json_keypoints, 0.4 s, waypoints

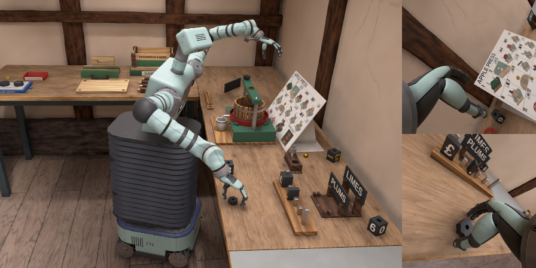R 469 -535 800, 0 0 -100, 97 -23 0, 58, tips 12 4 104, 18 75 105, 3 75 105. L 538 359 1112, 33 -9 -94, -91 24 -34, 71, tips 13 3 105, 18 -81 105, 3 -81 105. Base. Camera 561 -1702 1689, -17 87 -47, 98 21 3
{"right": {"points": [469.3, -534.3, 920.0, 430.8, -525.6, 800.0, 507.0, -543.9, 799.9], "thumb": [12.1, 3.9, 104.3], "index": [17.7, 74.5, 105.0], "middle": [3.0, 75.2, 105.3]}, "left": {"points": [498.5, 369.9, 1224.3, 496.5, 369.7, 1095.9, 579.6, 348.1, 1127.2], "thumb": [12.6, 2.8, 104.6], "index": [17.6, -81.0, 105.5], "middle": [3.0, -81.2, 105.4]}, "base": [0.0, 0.0, 0.000]}

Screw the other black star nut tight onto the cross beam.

{"right": {"points": [468.4, -535.0, 920.0, 436.1, -526.9, 799.9, 501.6, -542.6, 800.1], "thumb": [13.1, 9.9, 104.3], "index": [17.7, 68.5, 105.0], "middle": [3.0, 70.2, 105.3]}, "left": {"points": [499.0, 370.8, 1223.9, 496.9, 370.4, 1095.5, 580.2, 348.8, 1126.9], "thumb": [13.1, 3.2, 104.3], "index": [17.5, -80.5, 105.4], "middle": [3.1, -80.8, 105.4]}}
